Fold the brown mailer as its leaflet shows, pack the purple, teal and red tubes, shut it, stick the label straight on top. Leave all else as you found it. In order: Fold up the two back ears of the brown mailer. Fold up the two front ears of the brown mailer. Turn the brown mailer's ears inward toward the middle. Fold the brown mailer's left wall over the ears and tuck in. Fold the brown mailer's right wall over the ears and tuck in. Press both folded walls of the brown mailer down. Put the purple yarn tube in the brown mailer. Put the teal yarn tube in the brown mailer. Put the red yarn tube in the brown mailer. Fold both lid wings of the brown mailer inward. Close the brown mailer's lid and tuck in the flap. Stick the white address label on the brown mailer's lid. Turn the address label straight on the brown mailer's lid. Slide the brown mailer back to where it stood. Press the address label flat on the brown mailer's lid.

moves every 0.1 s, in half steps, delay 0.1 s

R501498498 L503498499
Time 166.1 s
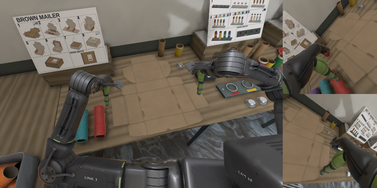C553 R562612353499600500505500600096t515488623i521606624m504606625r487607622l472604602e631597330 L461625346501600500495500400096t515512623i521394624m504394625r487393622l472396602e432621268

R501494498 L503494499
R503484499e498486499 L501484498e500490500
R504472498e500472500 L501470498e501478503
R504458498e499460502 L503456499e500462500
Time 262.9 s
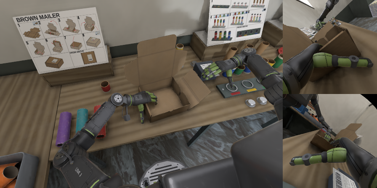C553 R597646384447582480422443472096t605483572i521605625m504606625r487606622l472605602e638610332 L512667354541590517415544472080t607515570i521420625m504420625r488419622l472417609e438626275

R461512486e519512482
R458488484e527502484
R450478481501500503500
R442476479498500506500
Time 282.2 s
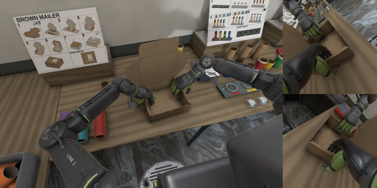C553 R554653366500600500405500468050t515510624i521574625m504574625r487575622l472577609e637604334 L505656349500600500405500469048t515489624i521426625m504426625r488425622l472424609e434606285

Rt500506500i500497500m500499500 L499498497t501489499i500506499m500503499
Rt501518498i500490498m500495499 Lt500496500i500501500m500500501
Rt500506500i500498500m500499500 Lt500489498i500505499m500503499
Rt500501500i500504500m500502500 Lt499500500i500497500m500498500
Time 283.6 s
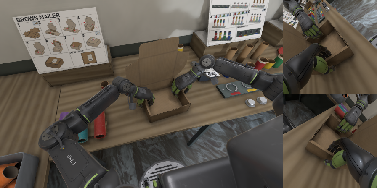C553 R554653367500600500405500468030t515524624i521570625m504569625r487569622l472571609e637604334 L505656348500600500405500469028t515475625i521432626m504432625r488432622l472429609e434606285

Rt500504500i500496500m500495500r500494500l500495500 Lt500495500i500506500m500505500r500506500l500505500
Rt500504500i500496500m500495500r500494500l500495500 Lt500495500i500506500m500505500r500506500l500505500
Rt500504500i500496500m500495500r500494500l500495500 Lt500495500i500506500m500505500r500506500l500506500
Rt500504500i500496500m500495500r500494500l500495500 Lt500495500i500506500m500505500r500506500l500506500
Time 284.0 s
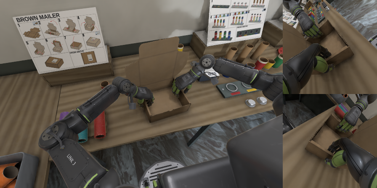C553 R554653367500600500405500468020t515529624i521565625m504562625r487561622l472564609e637604334 L505656348500600500405500469015t515469625i521440626m504438625r488440622l472436609e434606285

Rt500504500i500496500m500495500r500494500l501495500 Lt500495500i500507500m500505500r500506500l501506500
Rt499505500i500496500m500495500r500494500l501495500 Lt500499500i500507500m500505500r500506500l501506500
Rt499500500i500496500m500495500r500495499l500495500 Li500502499m500505500r500501499l500506500
Ri500496500m500495500r500499499l500495500 Lm500505500l500505500
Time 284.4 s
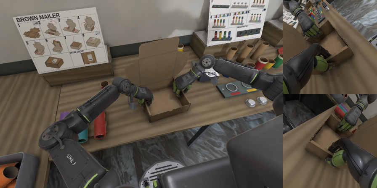C553 R554653367500600500405500468011t515532625i521560625m504556625r487554623l473558609e637604334 L505656349500600500405500469008t515468625i521446627m504444626r487446623l473443609e434606285

Ri500495500m500495500l500496500 Lt501488497i500508498m500502499r500503499l500507500
Ri500495500m500500499 Lt503471489i499518494m500505496r501503499
Ri500495500m500501499 Lt506458478i497526488m501510494r501505498l501503499
R501498498t500503499i500497500m500498499l500497500 Lt507454473i495527486m501511494r501506497l502505498
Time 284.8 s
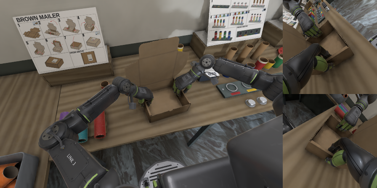C553 R554653367500600500405500468009t515531625i521555626m504555626r487554622l472554609e637604334 L505656349500600500405500469004t515466625i524448626m504447625r488447622l472448610e434606285

Rt502519494i499492496m500493498r501497499 Lt506453473i494528486m501511495
Rt504535485i499484491m501488495r501495498l501498499 Li495528485l501504498
Rt506544476i498478488m501486493r501494497l502497499 Ll502504498
Ri497479489
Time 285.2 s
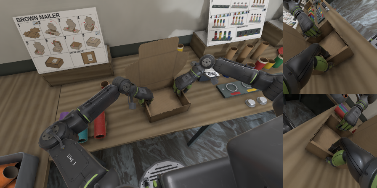C553 R554653367500600500405500468004t515534624i524552625m505553625r488553621l472553609e637604334 L505656348500600500405500470003t515466625i522448626m504447625r488447621l472449610e434606285

Rm500486493
hold
Ri497478488l501496499
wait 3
Ri497479489m500485492r501495498l502496498
hold
hold
R501502498 L499504497
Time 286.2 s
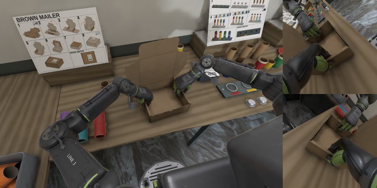C553 R554653366500600500406500467003t515534624i522553625m504553626r488553621l472552609e637604334 L505656348500600500405500470003t515466625i522448626m504447625r488447621l472448610e434606285

R501510498 L499512497l503504498
R501518498 L499520497
R501526498 L498528499
R501530498 L498532499m500511494l501502499
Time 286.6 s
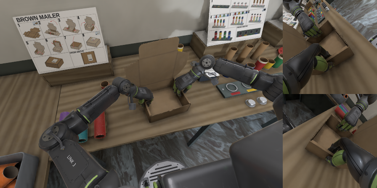C553 R554653366499600501405500468003t515534624i522552624m504552625r488553621l472552609e636604334 L505656349500600501405501469003t515466625i522448626m504448624r488448621l473448609e434607285

Rt506543476m501487493l501498499 L498532499
L498532499497498501500
R503530499
hold
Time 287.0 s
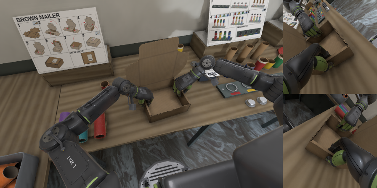C553 R554653366499600501405500468003t515534624i522552624m503552625r488553621l472552609e636605334 L506657348500600502405501469003t515466625i522449626m502448624r488448621l472448609e434607285

Rt503524491i498489495m501493497r500498499l501499500 Lt503474490i498514494m502505497r500502499l501501500
Rt500499500i500499500m500499500r500499500l500499500 Lt501500500i500501500m500501500r500501500l500501500
Rt500498500i501502500m500502500r500502500l500502500 Lt500502500i500498500m499498500r500498500l500498500
R502526501t500497500i501504500m500504500r500505500l500503500 Lt500504500i500494501m499496500r500495500l501498499
Rt500492500i500511500m500513500r500508500l500516500 Lt500508499i500487500m499490500r500488501l500486500
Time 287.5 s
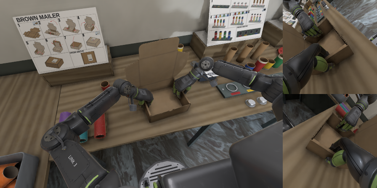C553 R554657367500600500405500468008t515531624i522555625m503555626r488555621l472554609e636606334 L505661349500600500405500469008t515469625i522447626m501446624r487445621l472446609e435608285

Rt500486500i500520500m500519499r500518500l501524499 Lt500516499i501476498m500482501r500485501l500482500
Rt501491500i499518500m501517499r500514500l501514500 Lt500509499i499480496m502488500r500489500l499486501
Rt501497500i499508500m501508500r500510500l501508499 Lt500503500i499490499m502491501l500490500
Rm501501500l500501500 Li499500500m502497500r500495500l501495500
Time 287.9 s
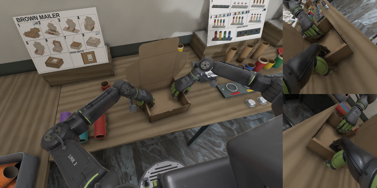C553 R554657367500600500405500468038t515521624i521573625m504574625r488572621l473574609e637606333 L505661348500600500405500468038t515480624i521425625m503429625r487431621l472428610e434608285

Rt500501500 Lt500498500i500503501
R499490497 L501490498
R499476497m500499500 L501474498
R501470498 L501470498e497482505
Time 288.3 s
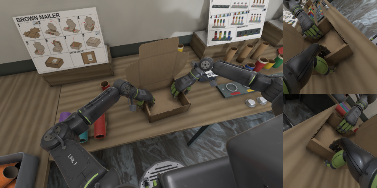C553 R554654367500600500405500468036t515521624i521572625m504572625r487573621l473575609e637605334 L505657349500600500405500468036t515479624i521428625m504428625r487427622l473426610e434607285

R501476498 L499478497
R500486500 L499486497
hold
hold
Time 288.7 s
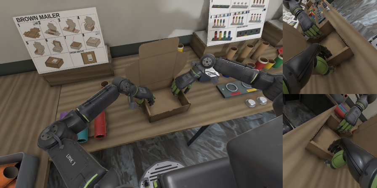C553 R554652367500600500405500468036t515521624i521572625m504572625r487573621l473575609e637604334 L505655348500600500405500468036t515479624i521428625m504428625r487427622l473426610e433605285

hold
Lt517519500i500484500m500486501r500485500l502495500
Lt516525501i499486501m501481503r501481501l502485498
Lt516530497i500481499m501481502r501481500l500483497
Lt516529491i500483498m500480500r500481498l498484496
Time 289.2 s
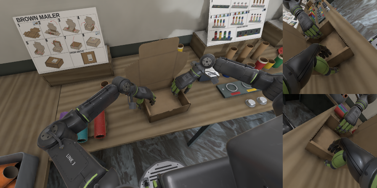C553 R554652367500600500405500468036t515521624i521572625m504572625r487573621l473575609e637604334 L505655348500600500405500468070t529499626i521414626m504413627r488412623l475416609e433605285

Lt516527487i501485498m500480498r499482497l497485495
Lt516519488i500491499m500480497r499486497l498488495
Lt518509489i500494499m500486497r499491498l498491496
Lt519507488i500494499r500493499l498493496
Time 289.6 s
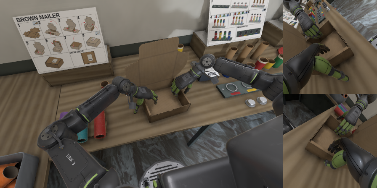C553 R554652367500600500405500468036t515521624i521572625m504572625r487573621l473575609e637604334 L505655348500600500405500468096t550523615i521397624m504388625r487391620l472397603e433605285

Lt519504488i500494499l499495497
Lt518500488i500494498r500497500
Lt518498488i501494498
Lt515498489
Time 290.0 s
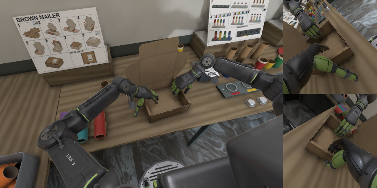C553 R554652367500600500405500468036t515521624i521572625m504572625r487573621l473575609e637604334 L505655348500600500405500468096t577527598i522389622m504384624r487385619l470391599e433605285

Rt508491500i500508500m500508500r500508500l500508500 Lt512497491
Rt516474500i500519501m500516502r500519501l503508500 Lt513496489
Rt516472499i500519500m500519502r500519501l501517497 Lt513495488
Rt516472495i500518499m500519501r500519499l499516496 Lt512495488
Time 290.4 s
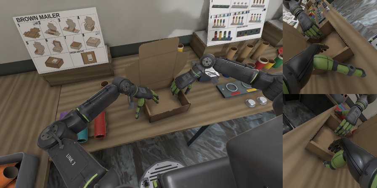C553 R554652367500600500405500468073t529500625i521589626m504587627r487589622l474585609e637604334 L505655348500600500405500468096t595522584i522386621m504384624r487385619l470391599e433605285

Rt516475490i501514498m500520499r500518497l498516495 Lt512494487
Rt516478488i501510499m500520498r500515497l497513495 Lt508496490
Rt517485488i501508499m500517497r499510498l498510495
Rt518493489i500507498m500511497r499507499l498508495
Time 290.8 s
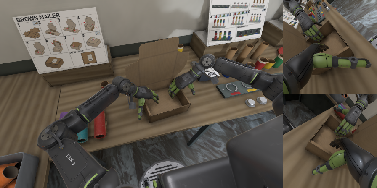C553 R554652367500600500405500468096t547477615i522603624m504609626r487607620l471603603e637604334 L505655348500600500405500468096t606514573i522386621m504384624r487385619l470391599e433605285

Rt518495489i500508498r500505500
Rt517498489i500507498r500505500
Rt516501490i500505498l499503498
Rt516501489i500502499
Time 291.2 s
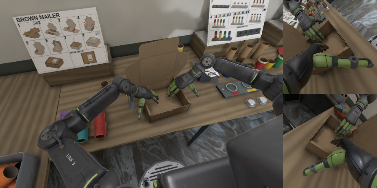C553 R554652367500600500405500468096t570473603i522613621m504617623r487615619l471606601e637604334 L505655348500600500405500468096t607516570i522386621m504384624r487385619l470391599e433605285

Rt513502491i500502499
R501500496499500502500t513503490 L501502498501500498500
R500516493497500508500t515503486 L502516497503500492500
R500534493494500516500t514504485 L503534495506500484500
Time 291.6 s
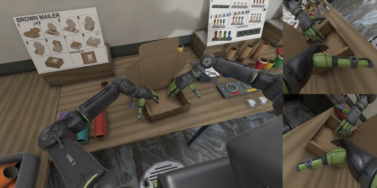C553 R554653366499600499405499468096t589477590i522612621m504617623r487615619l470607600e637605333 L506656349501600501405501469096t607516570i522386621m504384624r487385619l470391599e433606284

R498542492494500520500t513504484 L506542494508500481500
R498540492495500518500t509502486 L505540496507500483500
R500530493497500512500e503516492 L502530497503500488500
R501522496e497510498 L502522497
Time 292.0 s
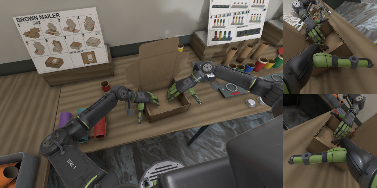C553 R553662365486599495406485469096t605483572i522613621m504617623r487615619l470607600e639612330 L507665348514599505406514469096t607516570i522386621m504384624r487385619l470391599e433614280

R501518498t501500499e496508499 L501518498
R499518497 L501520498
R499518497 L501518498
R501518498 L498522496
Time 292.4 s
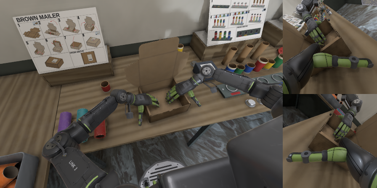C553 R553666365485599495406484469096t606484570i522613621m504617623r487615619l470608600e638613330 L507668348515599506406516469096t607516570i522386621m504384624r487385619l470391599e434615279

L498522496
R501514498 L499522494
hold
hold
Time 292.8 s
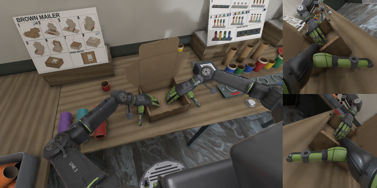C553 R553666365484599497407484468096t606484570i522613621m504617623r487615619l470607600e638614330 L507669348515599507406516469096t607516570i522386621m504384624r487385619l470391599e434615279

hold
R504492498 L497500493
R503474499 L497482493
R500474500 L499482497
L499486497
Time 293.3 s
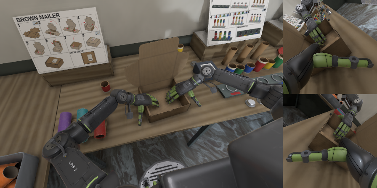C553 R553663365485599495406484468096t606484570i522613621m504617623r487615619l470608600e639612330 L507667348514599505406515469096t607516570i522386621m504384624r487385619l470391599e433614279

hold
hold
L501498498
hold
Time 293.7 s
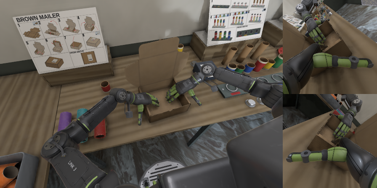C553 R553663365485599495406484469096t606484570i522613621m504617623r487615619l470608600e639612330 L507666348515599505406516469096t607516570i522386621m504384624r487385619l470391599e433614279

R496478499499500502500 L502478501501500498500
R492442502498500503500 L506440506502500497500e494474508
R491416503499500504500 L502412508503500495500
R496410502498500506500 L497406505
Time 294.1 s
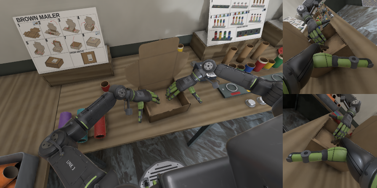C553 R552650366482598494407481469096t606484570i522613621m504617623r487615619l470608600e639608331 L507653350517598506407519469096t607516570i522386621m504384624r487385619l470391599e432610280

R518420495 L474416495
R549434487499500502500e540468486 L444432480499500502500
R573446481499500502500e556470473 L420448469497500505500
R584454479e559474465 L414454463497500508500
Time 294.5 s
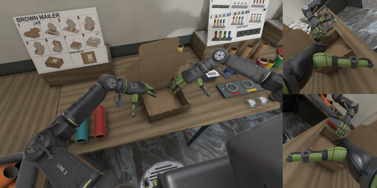C553 R561637363480598493407479469096t606484570i522613621m504617623r487615619l470608600e648602328 L496640346516599506406517469096t607516570i522386621m504384624r487385619l470391599e426602275

R586458478 L412458463497500508500
R586460478 L411462465497502508500
R585462480 L409472466496502507500
R585462480498500499500 L406482469497502505500e482476455
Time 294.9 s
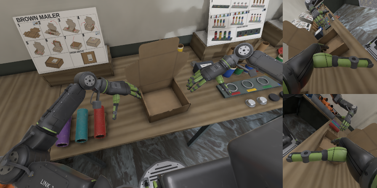C553 R580629359480598494407479469096t606484570i522613621m504617623r487615619l470608600e660597318 L476632339511599504406511469096t607516570i522386621m504384624r487385619l470391599e421597263

R586460478 L402490466498502506500
R586458478 L402496466498504506500
R586458478 L401500468
R585460480 L401502468498504503500
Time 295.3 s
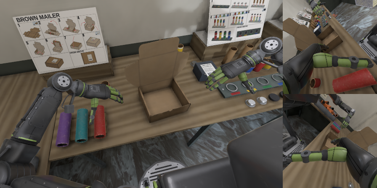C553 R599620354480598494407479469096t606484570i522613621m504617623r487615619l470608600e669592307 L455631332508600503405508471096t607516570i522386621m504384624r487385619l470391599e418593253

R566470484 L401502468498504506500
R532486492 L403502469
L401502468498502503500
L401502468497504505500
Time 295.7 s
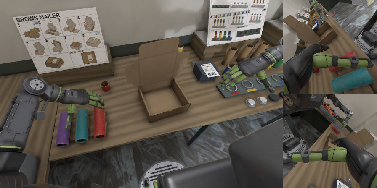C553 R608616352480598493407479469096t606484570i522613621m504617623r487615619l470608600e672590302 L433632325505600502404505473096t607516570i522386621m504384624r487385619l470391599e417592249

L401500468498504506500e498488503
L403500469498504506500
L403500469498504506500
L403500469498504506500
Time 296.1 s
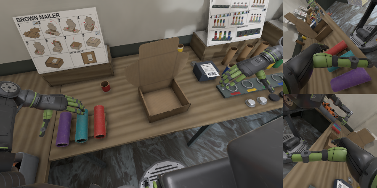C553 R607616352480598493407479469096t606484570i522613621m504617623r487615619l470608600e672590303 L411633319502600501403502477096t607516570i522386621m504384624r487385619l470391599e417591250

L424500476
L466500490
L494498498
R502498497
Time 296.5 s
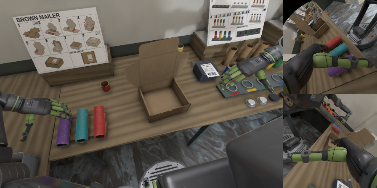C553 R607617353480598493407479469096t606484570i522613621m504617623r487615619l470608600e672590303 L401633316501600500403501478096t607516570i522386621m504384624r487385619l470391599e418591254

hold
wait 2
R503498499
hold
hold
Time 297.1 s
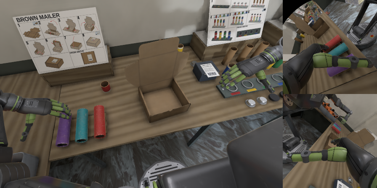C553 R607616352480598493407479469096t606484570i522613621m504617623r487615619l470608600e672590303 L401633316500600500403500477096t607516570i522386621m504384624r487385619l470391599e418591254

hold
Lt498501503
Lt484504520i500502501m500501500r500508502l500502501
R501500498 Lt455505541i501505503m501505501r500540501l501518508
Lt425498545i501507503m502508501r502567478l507554501
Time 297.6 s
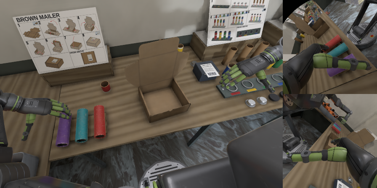C553 R607616352480598493407479469096t606484570i522613621m504617623r487615619l470608600e672590303 L401633316500600500403500477096t589520592i523388621m504385624r487399622l470397602e418591254

Lt432493530i501507502m502508501r503561451l509566474
Lt458492512r503532452l505545456
Ll502515461
Lt491498501l500501484
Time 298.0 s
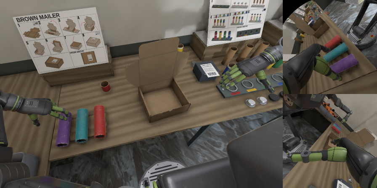C553 R607617352480598493407479469096t606484570i522613621m504617623r487615619l470608600e672590303 L401633316500600500403500477096t521513623i523398626m506393625r490460571l478461566e418591254

Lr500500495l501500494
Lr500499497
Lr500500498
L501510498t499488501i500509499m500512500r500500499
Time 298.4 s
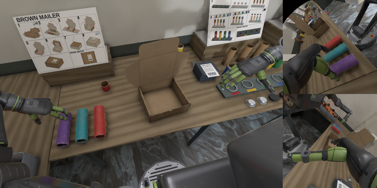C553 R607617352480598493407479469096t606484570i522613621m504617623r487615619l470608600e672590302 L401633316500600500403500477096t515513623i523399626m506393625r490460567l479461560e418591254

L500532500
L499548502t500486501i500509499m500512500r500500499
R501498498 L500550500t500495500i501500500m500502500
L501538498t501486501i500506501m500508500r500500498l500500499
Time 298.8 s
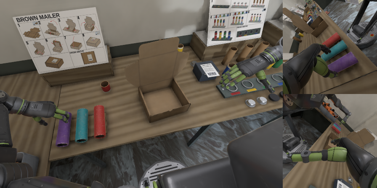C553 R607617353480598493407479469096t606484570i522613621m504617623r487615619l470608600e672590303 L400644316500600499403500477076t515498624i524407625m506406625r490460566l479461560e418594254

L503516499t500495500i500506500m500505500r500500499
Li500504500m500505500
Lt500494500i500502500m500504500
Lt501477498i500510500m500512499r500499498l501500498
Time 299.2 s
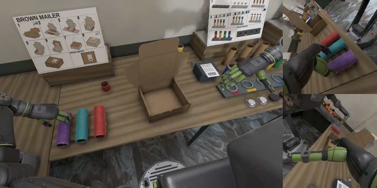C553 R608616352480598493407479469096t606484570i522613621m504617623r487615619l470608600e672590302 L401645316500600500403500477060t515489625i523414626m506414625r490460565l478461559e418595254

Lt500502500i500501500m500501500r500500501l500500501
Li500497500r500500501
hold
L501496498
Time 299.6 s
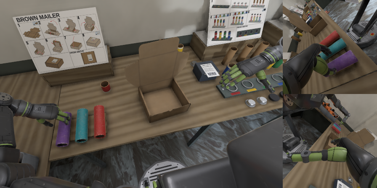C553 R607616352480598493407479469096t606484570i522613621m504617623r487615619l470608600e672590302 L401645316500600500403500477062t515491625i523414626m506414625r490460566l478461560e418594254

hold
Ll501500500
hold
L501502498t500502500i500498500m500498500
L499522497
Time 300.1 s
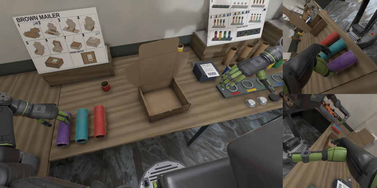C553 R608617352480598493407479469096t606484570i522613621m504617623r487615619l470608600e672590302 L401645316500600500403500477066t515494625i523412626m506413625r490460566l479461560e418595255

L498544496
L497554498500498500500
L497552498
L499542497
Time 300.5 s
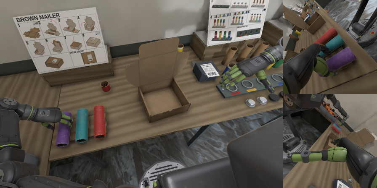C553 R607617353480598493407479469096t606484570i522613621m504617623r487615619l470608600e672590303 L400656316500600500403500477068t515495625i523411626m506412625r490460566l479461560e419598256

L501532498e504506505
L501516498502500501500
hold
hold
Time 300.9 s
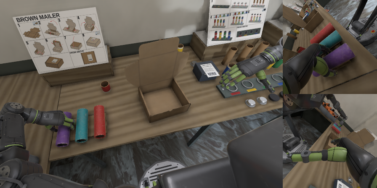C553 R607617352480598493407479469096t606484570i522613621m504617623r487615619l470608600e672589302 L400661316500600500403500477068t515495625i523411626m506412625r490460566l479461560e419599257

hold
Lt500496500i500503500m500505500
hold
Li500503500m500505500
Lt500496500i500504500m500505500
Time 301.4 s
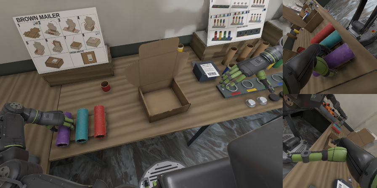C553 R607617352480598493407479469096t606484570i522613621m504617623r487615619l470608600e672589302 L400660316500600500403500477061t515491625i523414626m506417625r490460566l479461560e419599256

Lm500505500
Lt500496500i500504500m500505500
Lt500496500i500504500m500501500
Lt500501500i500504500m500499500
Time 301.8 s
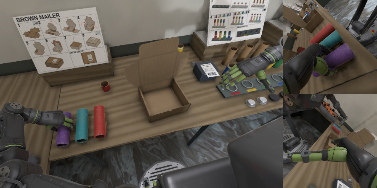C553 R608617352480598493407479469096t606484570i522613621m504617623r487615619l470608600e672589302 L400660316500600500403500477053t515488625i523419626m506420625r490460566l479461560e419599256

Li500505500
Lt500499500i500501500m500501500
Lt500491499i500504499m500505499r500500499l500500499
Lt501483498i500507499m500508498r500500497l500500497
